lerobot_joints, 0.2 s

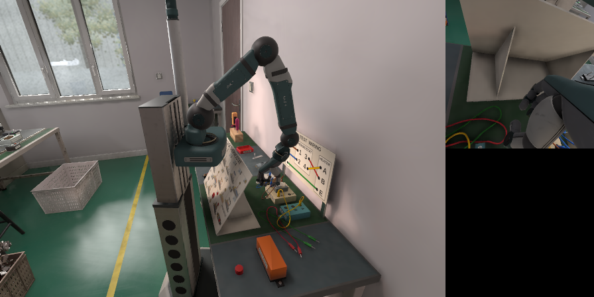R joints -2 41 126 38 -152, 354 -21 938, 17 -28 -95, -90 35 -26, 12, tips 18 28 106, 18 66 108, 6 44 75. Torso joints 782. Base. Camera 234 -839 1491, -10 91 -40, 100 9 -4
{"j1.pos": -1.6, "j2.pos": 40.9, "j3.pos": 125.8, "j4.pos": 37.6, "j5.pos": -152.2, "grip.pos": 13, "thumb_x.pos": 17.7, "thumb_y.pos": 27.6, "thumb_z.pos": 106.5, "index_x.pos": 17.6, "index_y.pos": 66.2, "index_z.pos": 107.9, "middle_x.pos": 5.8, "middle_y.pos": 43.8, "middle_z.pos": 74.9, "t1.pos": 782.1, "forward.pos": 0.0, "left.pos": 0.0, "turn_left.pos": 0.0}

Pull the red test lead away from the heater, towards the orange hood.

{"j1.pos": 2.2, "j2.pos": 50.9, "j3.pos": 117.0, "j4.pos": 45.3, "j5.pos": -161.1, "grip.pos": 13, "thumb_x.pos": 17.7, "thumb_y.pos": 27.5, "thumb_z.pos": 106.5, "index_x.pos": 17.6, "index_y.pos": 66.1, "index_z.pos": 108.0, "middle_x.pos": 5.9, "middle_y.pos": 43.7, "middle_z.pos": 75.6, "t1.pos": 782.1, "forward.pos": 0.1, "left.pos": 0.0, "turn_left.pos": 0.0}
